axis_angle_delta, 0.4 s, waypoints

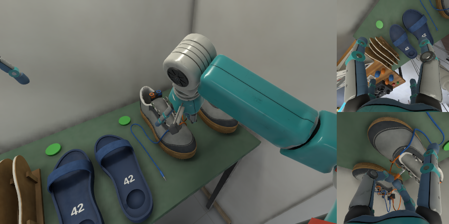R 382 -284 138, 28 -28 -92, 93 -15 33, 0, tips 0 -6 112, 87 0 116, 0 7 112, -86 0 116. L 479 88 312, 0 0 -100, 0 -100 0, 126, tips 0 73 123, 73 0 123, 0 -73 123, -73 0 123. Base. Head -36 44. Camera 142 -48 463, 58 -42 -70, -59 -81 0

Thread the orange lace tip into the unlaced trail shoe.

right position: 0.9 0.3 -0.5; rotation: -0.29 0.03 -0.96 3.0; thumb: 0.0 0.4 -0.2; index: 0.3 0.0 -0.3; middle: 0.0 -0.5 -0.4; ring: 0.0 0.0 0.0
left position: 0.0 0.0 0.0
